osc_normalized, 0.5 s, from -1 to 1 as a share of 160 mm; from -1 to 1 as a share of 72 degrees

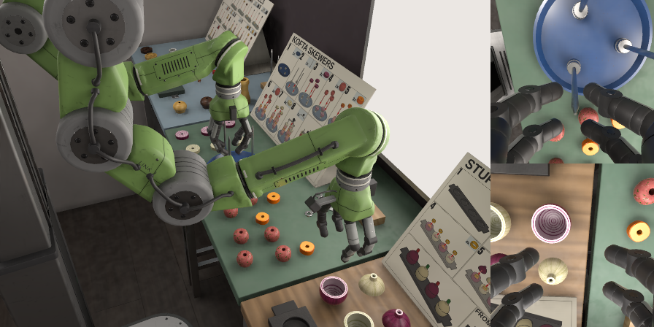R 448 -289 130, 0 0 -100, 0 100 0, 56, tips 18 -36 147, 18 36 147, -18 36 147, -18 -36 146. L 377 109 131, 0 0 -100, 99 -15 0, 17, tips 19 17 147, 18 -16 147, -18 -16 147, -18 16 146. Base. Camera 11 -794 795, 33 73 -59, 91 -42 -1

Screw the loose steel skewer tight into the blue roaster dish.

[0.000, 0.000, 0.000, 0.000, 0.000, 0.000, 0.12, 0.000, 0.000, 0.000, 0.000, 0.000, 0.000, 0.000, 0.000, 0.000, 0.000, 0.000, 0.000, 0.084, 0.041, -0.001, 0.001, 0.000, 0.856, 0.73, 0.000, 0.000, 0.000, 0.000, 0.000, 0.000, 0.000, 0.000, 0.000, 0.000, 0.000, 0.000, 0.000, 0.000, 0.000]
